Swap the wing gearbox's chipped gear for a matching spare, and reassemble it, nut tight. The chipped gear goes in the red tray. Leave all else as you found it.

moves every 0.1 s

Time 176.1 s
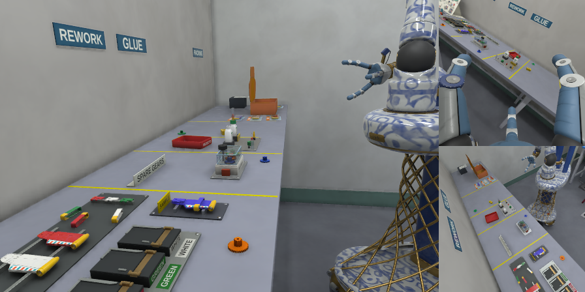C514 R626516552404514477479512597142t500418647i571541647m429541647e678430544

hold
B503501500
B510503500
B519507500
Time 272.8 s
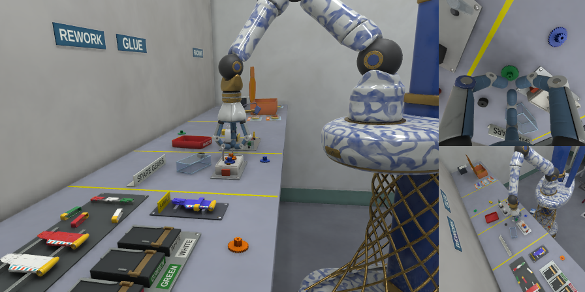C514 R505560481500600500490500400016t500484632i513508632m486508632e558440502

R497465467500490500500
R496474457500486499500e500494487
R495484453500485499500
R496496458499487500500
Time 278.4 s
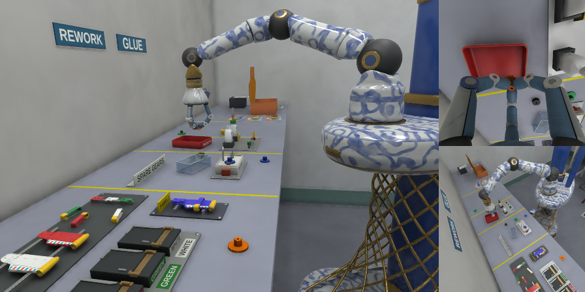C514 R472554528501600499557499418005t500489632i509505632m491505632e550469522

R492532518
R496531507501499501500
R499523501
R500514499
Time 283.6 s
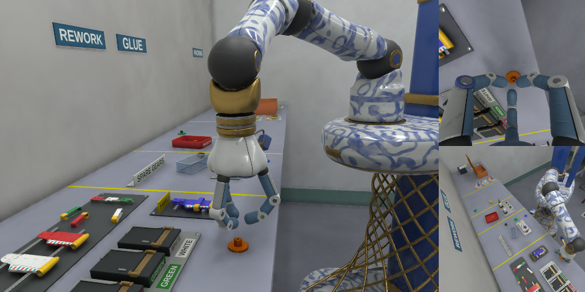C514 R502561360500600500542500409017t500483633i514508633m486508633e536473429

hold
hold
hold
hold
R499504499
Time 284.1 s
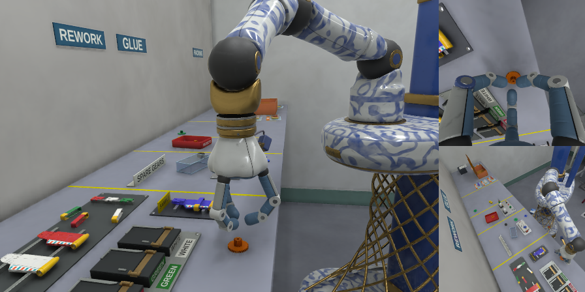C514 R502562360500600500542500409017t500483633i514508633m486508633e536473429

R498508497
R498513494
R499515493
R499513496
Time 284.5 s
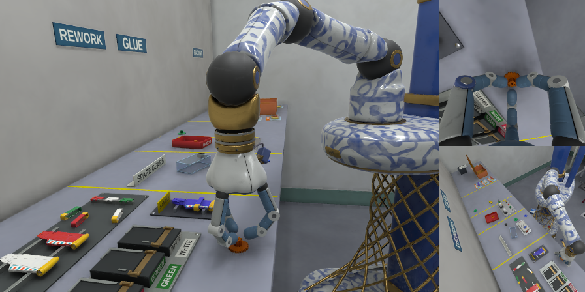C514 R501567358501600500542500409017t500483633i514508633m486508633e536477426

R499510499
R500507500
R501506500
hold
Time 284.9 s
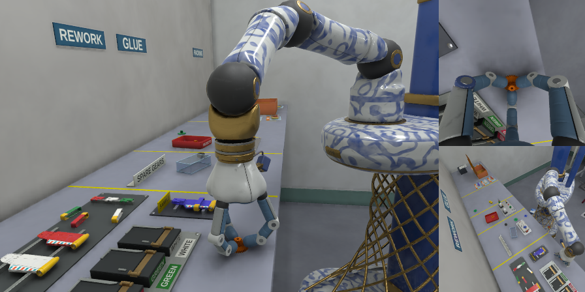C514 R501570358500600500542500409017t500483632i514508632m486508632e536479425

hold
Ri501501500
hold
Rt500503500i498499500m502499500
Rt500505500i496498500m504498500
hold
Rt500504500i496498500m504498500
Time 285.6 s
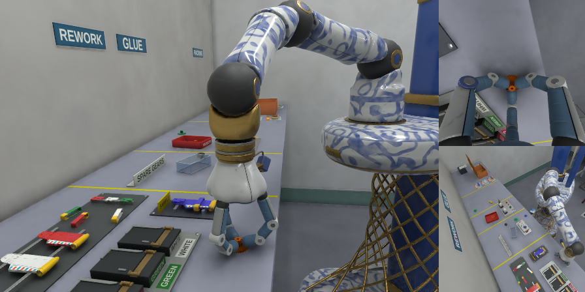C514 R501570358500600500542500409010t500487632i511507632m489507632e536479425

Rt500504501i496498501m504498501
Rt500499500i500500501m499500500
R500501500t500501499i497498498m503498498
R500501500500500500500t500504496i494496494m506496494
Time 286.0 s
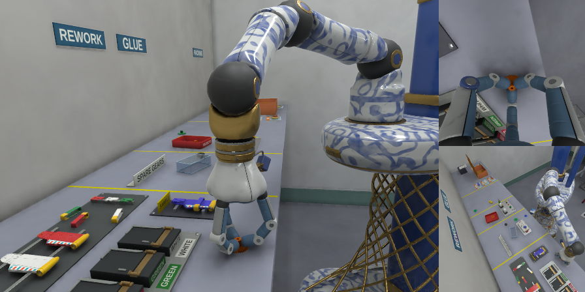C514 R501570358500600500542500409008t500488632i510506632m489506632e536479425

Rt500506496i492495494m509495494
Rm508496494
Ri493496495m507496495
hold
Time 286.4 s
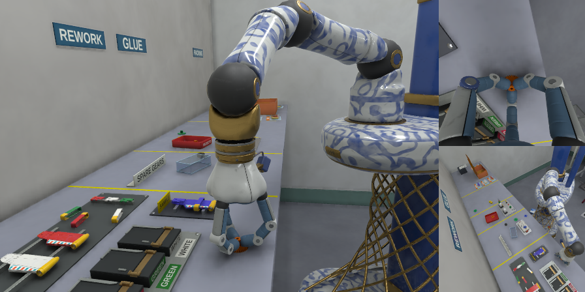C514 R501570358500600500542500409006t500489632i509505631m491505631e536479425

hold
R500494501
R500486503e499492506
R500476512500501500500e497483516
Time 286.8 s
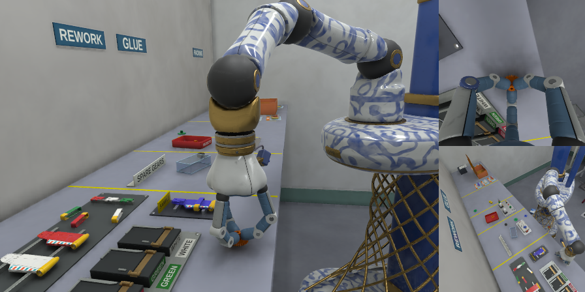C514 R501566359500600500542500409006t500489632i509505631m491505631e535477426

R500471524500502500500
R500472538500503500500
R500476547500503500500
R501481552500503499500
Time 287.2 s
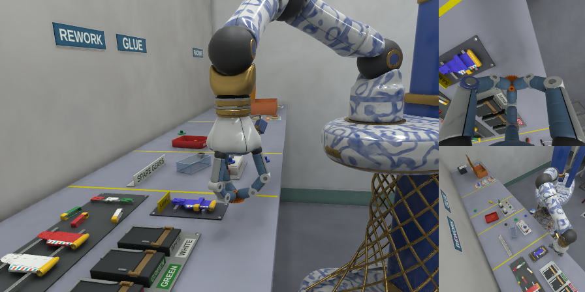C514 R501556373499600500538500408006t500489632i509505631m491505631e535463441

R501485554500504499500
R501489555500504499500
R501492556501504499500
R501494556501504499500e509481540
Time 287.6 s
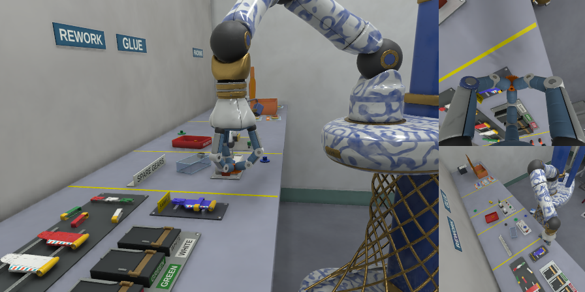C514 R502551400499600500532500405006t500489632i509505631m491505631e538451459

R500495556500504499500e511484540
R500496556500504499500e513485537
R501498556501504500500e515486534
R501500555501503500500
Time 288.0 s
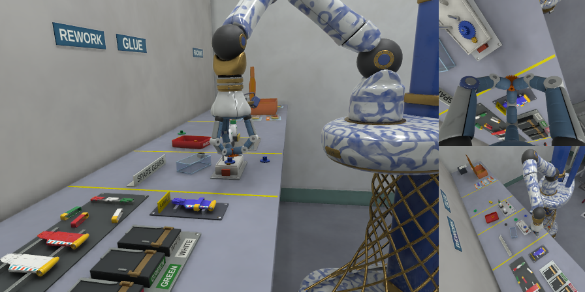C514 R502550421499600499527500404006t500489632i509505631m491505631e544444475

R501501555501503499500
R501503555500504499500
R501506554500504500500
R501508546501503500500
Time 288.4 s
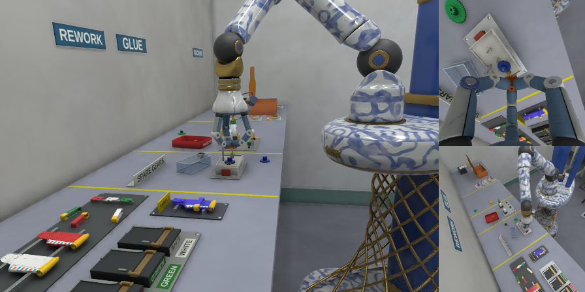C514 R502552447499600499521499402006t500489632i509505631m491505631e551440488

R501510536501502500500
R500510521
R500508508
R500505501
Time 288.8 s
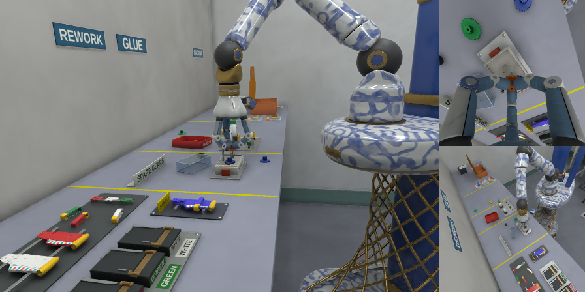C514 R502556455500600500520500402006t500489632i509505631m491505631e552441493

hold
R500500500500501500500
hold
hold
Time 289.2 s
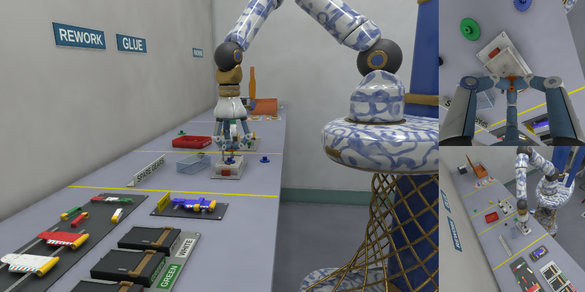C514 R502556455500600500519500402006t500489632i509505631m491505631e552441492

R500503500
R500506500
R500507500
R500506500
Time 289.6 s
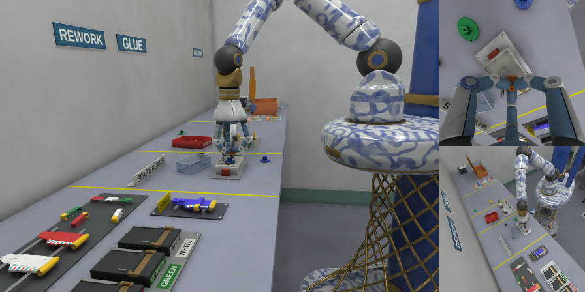C514 R502558455500600500519500402006t500489632i509505631m491505631e550442492

R500504500
hold
hold
hold
R500504500
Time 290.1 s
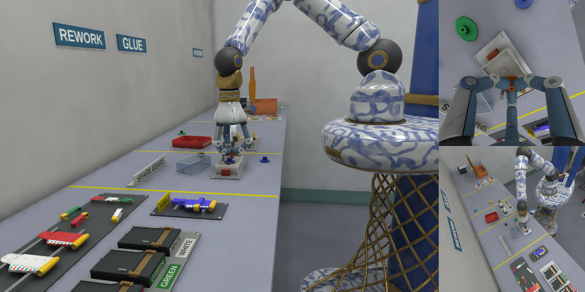C514 R502559455500600500519500402006t500489632i509505631m491505631e550442492

R500508500
R500509500
R500506500
R500503500
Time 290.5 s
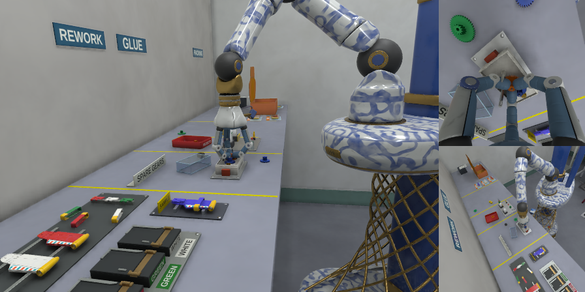C514 R502562455500600500519500402006t500489631i509505631m491505631e548444492

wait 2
R500502500t500503498i497498498m503498498
Rt500500501i499500500m501500500
Rt500499500i501500500m499500500
Rt500498500i502501500m498501500
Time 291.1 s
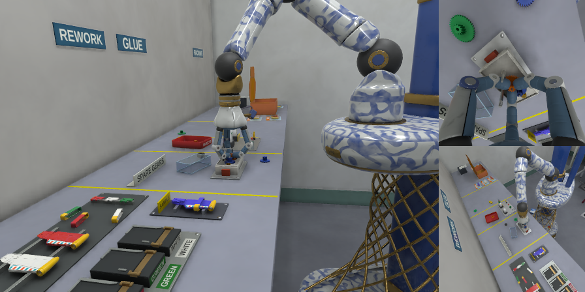C514 R502562455499600500519500402007t500488631i510506631m490506631e548444492

R501501500t500497500i502501500m498501500
R501499500t500496500i503502500m497502500
R500495500i503502501
R500489501t500497500
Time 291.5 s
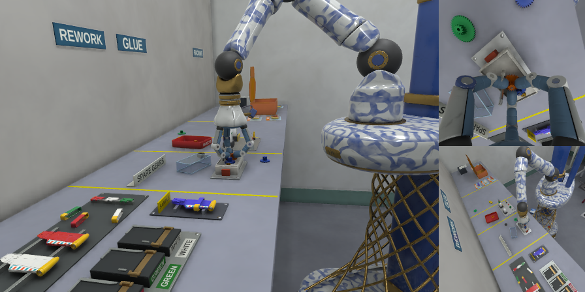C514 R502561455500600500519500402014t500485631i513507631m487507631e549443492

R501482507500502500500i501500500e511492507
R501478515500505500500t500500501
R502481530500509499500
R503488542500512499500i500501501m499500501
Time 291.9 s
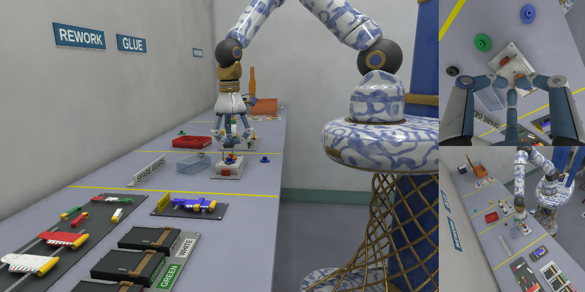C514 R503553464500600500509500400015t500484632i513507631m487508631e555439496

R504499548500514500500i501501501
R505509547500514500500t500499500
R504517535500511500500
R502521522501507500500
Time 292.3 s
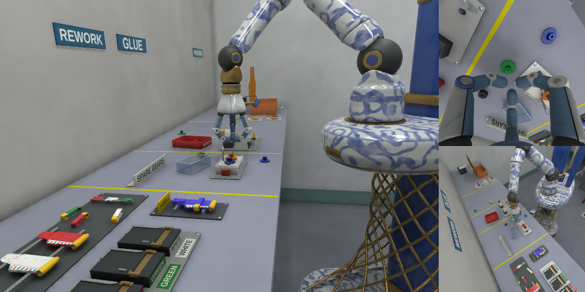C514 R505558481500600499491499400017t500483632i514508632m486508632e560439503

R501517510
R500509503
R500503500500500500500
R500501500
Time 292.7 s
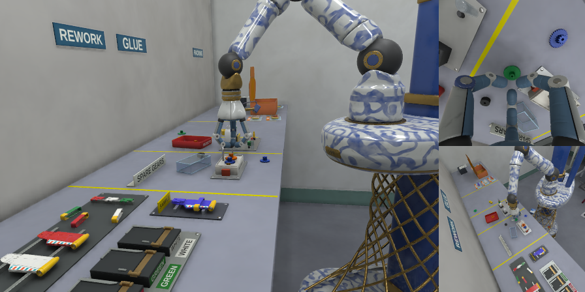C514 R505561483500600500490500401017t500483632i514508632m486508632e558441503

hold
hold
hold
R500504500
R501509500
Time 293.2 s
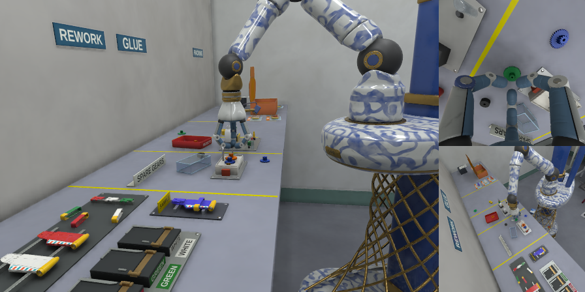C514 R505563483500600500490500401017t500483632i514508632m486508632e557442504

R501513500
R501515500
R500513499e493509503
R500509500
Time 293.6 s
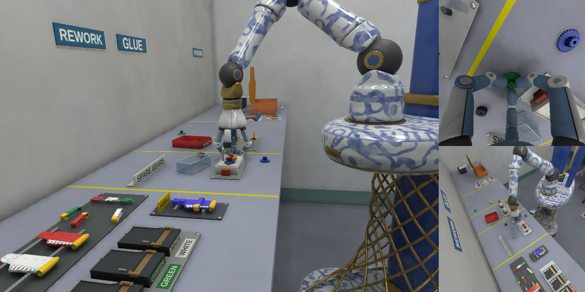C514 R505568483500600500490500401017t500483632i514508632m486508632e554445504

R500507500
R500505500
R500503500
hold
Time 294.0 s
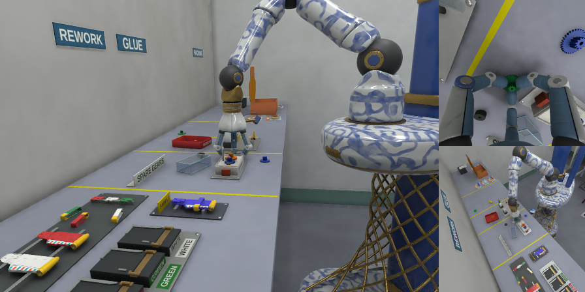C514 R505570483500600500490500401017t500483632i514508632m486508632e553446504

hold
Rt500500501
Rt500502501i498499501m502499501
Rt500505501i496498501m504498501
Rt500505500
R500500500t500505500i496498500m505497500
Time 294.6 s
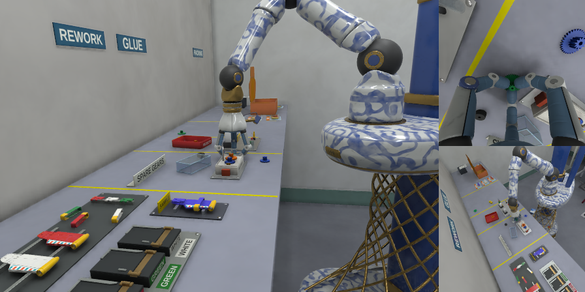C514 R505570483500600500490500401010t500487633i511507633m489506633e553446504

Rt500505500i495497500m500500499
Rt500500499i499499499m501499499
Rt500502498i496498497m504498497
Rt500504496i493496494m509495494
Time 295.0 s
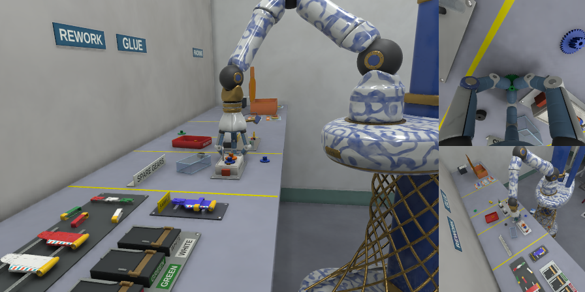C514 R505570483500600500490500401008t500489633i510506633m489506633e553446504

Rt500504497i494497495m508496495
Rm506497496
Ri495497496
Ri495497497
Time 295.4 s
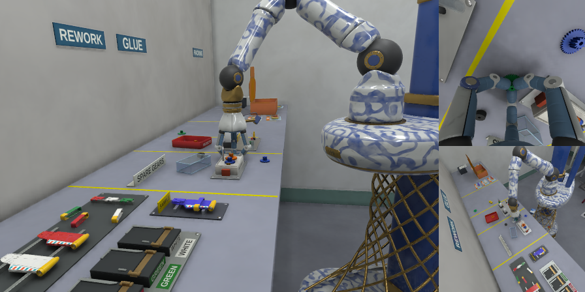C514 R505570483500600500490500401006t500489632i510505632m491505632e553446504

hold
R500499500
R500494500
R500488499
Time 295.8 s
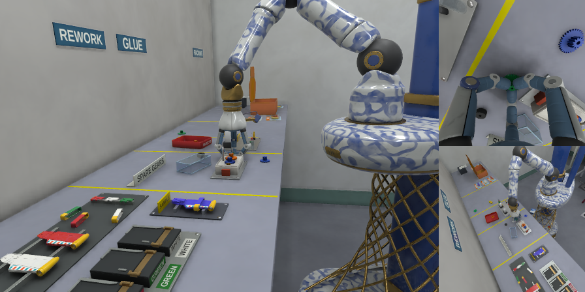C514 R505569483500600500490500401006t500489632i510505632m491505632e554446504

R500478495500502500500
R499469490500505500500
R498467480500509500500
R498472470500513500500t500504497i493497495m506496495
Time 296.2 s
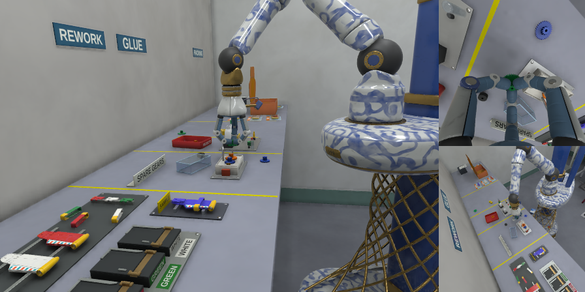C514 R505556476499600500480500402006t500489632i510505632m491505632e559439500

R497481463500515499500t500505497m507496495
R497490462499515499500i492496494m508495494
R498499470499513500500
R499504479500509500500
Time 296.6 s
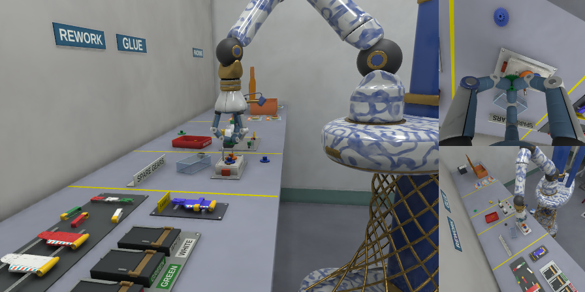C514 R504553462500600500460500408005t500489632i509505632m491505632e557436491

R499505489500505500500
R500504496
R500502500
R500501500
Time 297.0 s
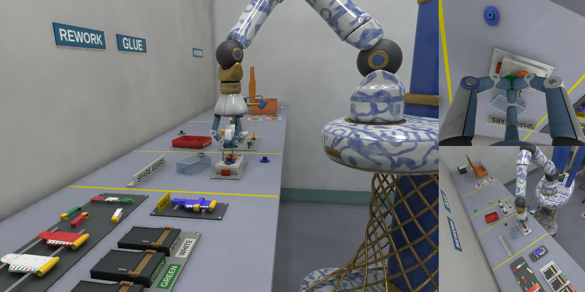C514 R504555460500600500458500409005t500489632i509505632m491505632e555436489

hold
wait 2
R500503500
R500506500
R500508500
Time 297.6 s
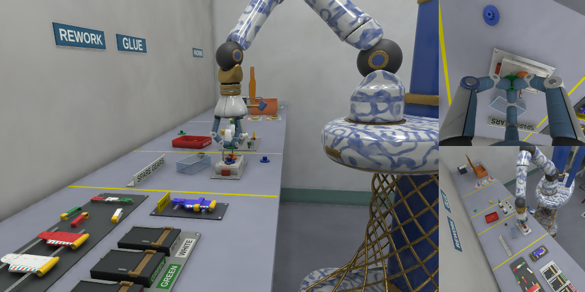C514 R504556460500600500458500409005t500489632i509505632m491505632e554437489

R500507500
hold
R500501500
hold
hold
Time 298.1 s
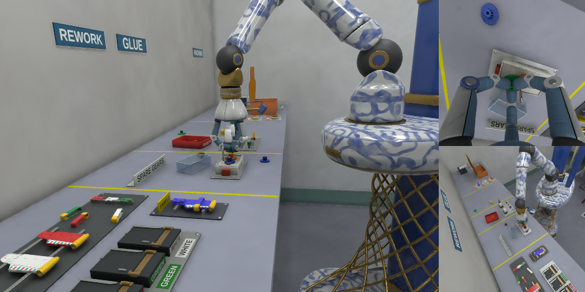C514 R504558460500600500458500409005t500489632i509505632m491505632e553438489

R500504500
R500508500
R500508500
R500506500e496505504
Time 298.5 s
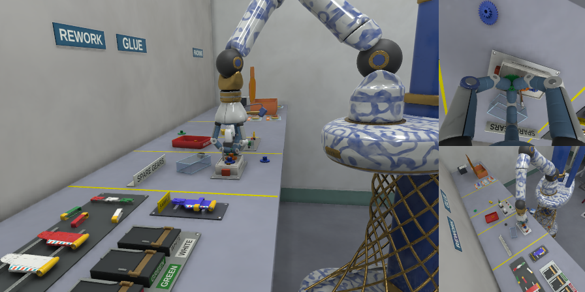C514 R504561460500600500458500409005t500489632i509505632m491505632e552439488

R500504500e497503504
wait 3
Rt500503498i496498498m504498498
R500503500t500500501i499500500m501500500
R500502500t500499500i501500500m499500500
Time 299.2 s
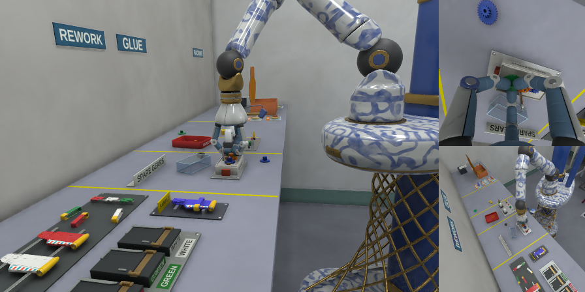C514 R504561460500600500458500409006t500489631i510505631m490505632e551440489

Rt500498500i502501500m498501500
R500501500t500497500i502501500m498501500
R500500500t500497500i503502500m497502500
R500495500t500490501i509505501m491505501
R499488500500499500500t500482503i515509501m485509501
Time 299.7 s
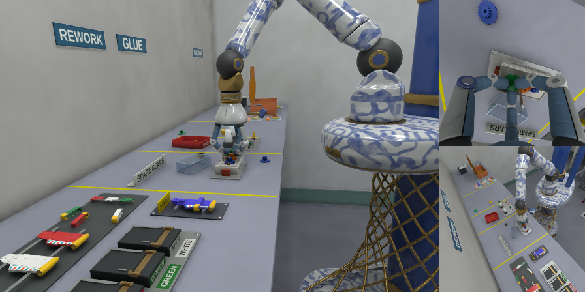C514 R504561460500600500458500409012t500486631i512507631m488506631e552439489

R493478500500497500500t500481502i516510502m484510502
R485471501500495500500t500484506i516510509m484510508
R470474502500491500500t500486512i512507512m485509514
R457481503500486500500t500485512i514508512m484509513
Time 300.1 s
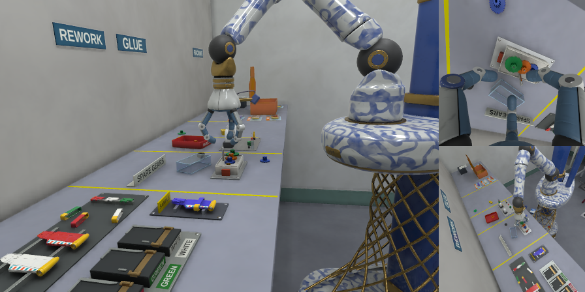C514 R497550461500600500466500406059t500463639i532519639m468519639e553438491

R450493504500483500500t500487507i512507507m488507507
R451503504500484500500t500491502i509505503
R459513503500487500500t500496500
R471520502501490501500t500498500m498501500
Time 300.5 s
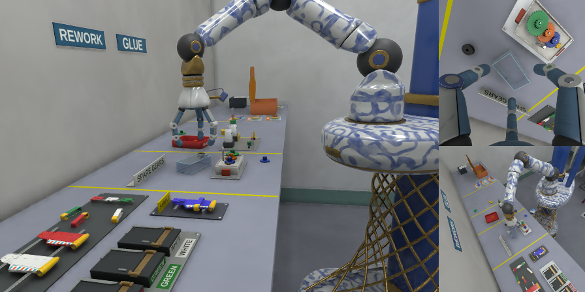C514 R478549462501600499486500401084t500450646i543525646m456525647e542451492

R485517501t500498500
R495511500500498501500
R499505500
R499502500
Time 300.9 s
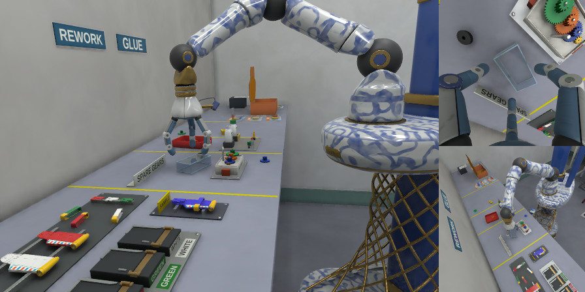C514 R473555462501600500493500400087t500448646i544526646m455526647e538456491

hold
hold
hold
R501504500
R501509500
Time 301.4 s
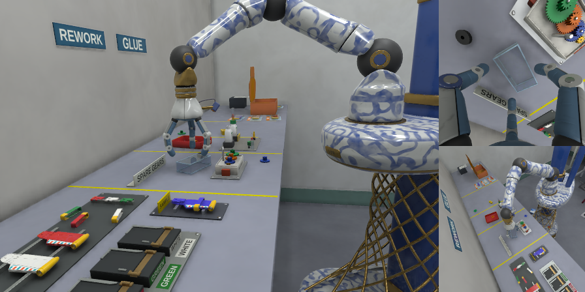C514 R473557462500600500493500400087t500448646i544526646m455526647e538456491

R500513499e496508502
R500515498e496509502
R500513499
R500509500
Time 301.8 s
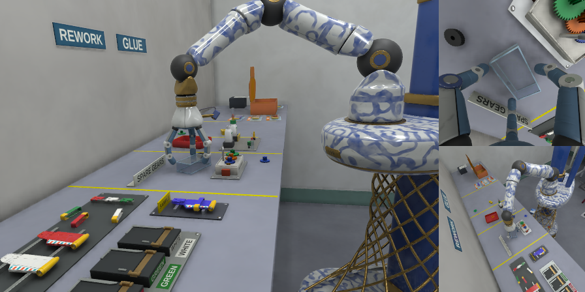C514 R472562462500600500493500400087t500448646i544526646m455526647e536460492

R500506500
R500505500
hold
hold
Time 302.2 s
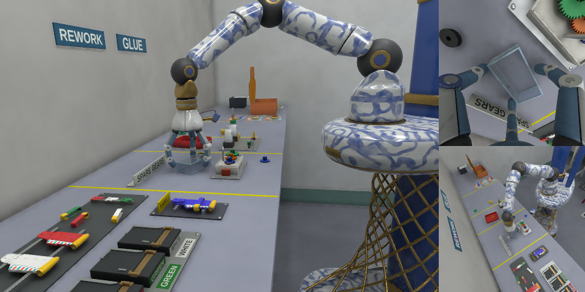C514 R472564462500600500493500400087t500448646i544526646m455526647e536461492

hold
Rt500506500i495497500m505497500
Rt500511496i490494495m510494496
Rt500512495i490494495m510494495
Rt500506500i493496500m506496500
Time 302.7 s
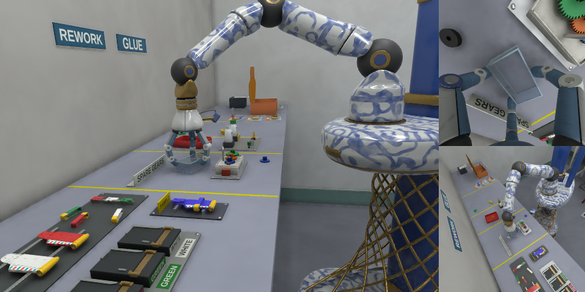C514 R472564462500600500493500400071t500457643i538522643m462521644e536461492

Rt500507501i490494500m508496500
R501500500t500509501i486491499m511495500
Rm512495498
R500500500t500508498i486491496m511497498
Ri487492497m510499498
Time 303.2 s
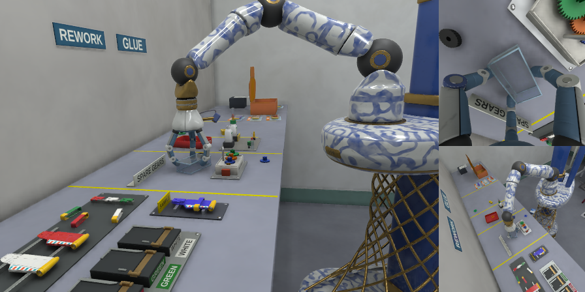C514 R472564462500600500493500400066t500460645i538522645m465518645e536461492

hold
hold
R500494500
R501486500
R505474499500498500500i487491497m510500498
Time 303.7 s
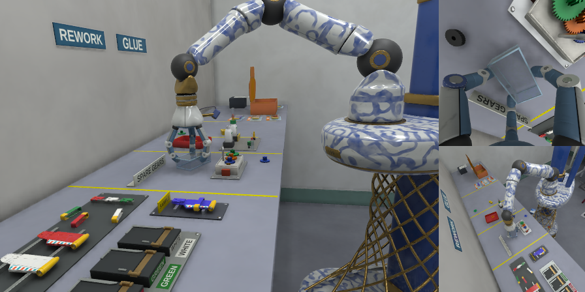C514 R473561462500600500493500400066t500460645i538522645m466518645e537459492

R511465497500495500500
R521463494500491500500
R531466491500487500500i486492497m509495498
R538477490500484500500e526473506
